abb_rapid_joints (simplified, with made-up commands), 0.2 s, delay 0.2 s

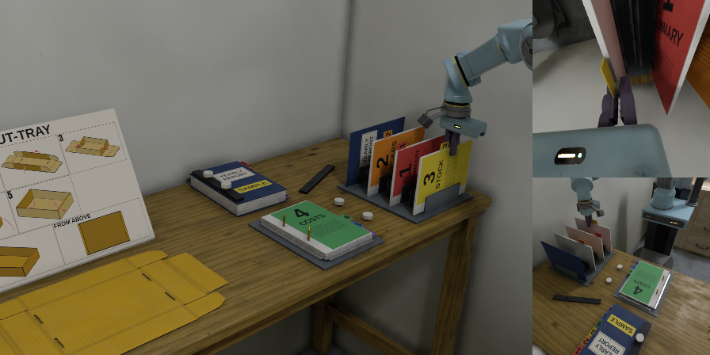R joints 9 47 -18 75 -4 71 41, 643 -197 954, 0 1 -100, 100 0 0, 4. Torso joints 515. Base. Camera -179 1120 1531, 68 -60 -41, -65 -76 3
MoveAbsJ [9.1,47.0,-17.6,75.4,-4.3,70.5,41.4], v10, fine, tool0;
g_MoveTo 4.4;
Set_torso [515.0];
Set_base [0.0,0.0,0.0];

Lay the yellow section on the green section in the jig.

MoveAbsJ [8.3,43.4,-17.6,72.7,-7.0,79.0,39.8], v200, fine, tool0;
g_MoveTo 0.0;
